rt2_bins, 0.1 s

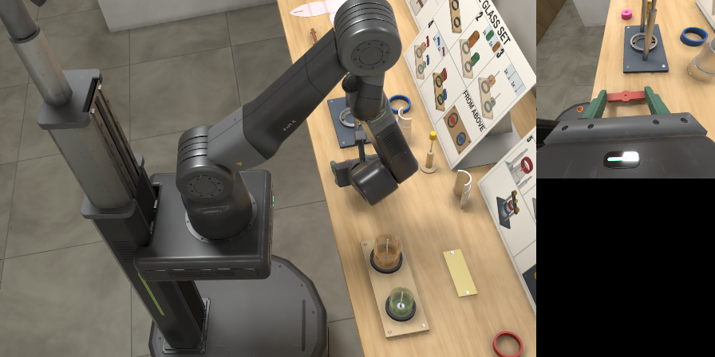R 356 170 26, -20 76 -62, 97 25 0, 67. Camera 332 -775 1226, -11 60 -79, 99 4 -11

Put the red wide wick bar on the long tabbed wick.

0 129 128 143 126 127 121 123
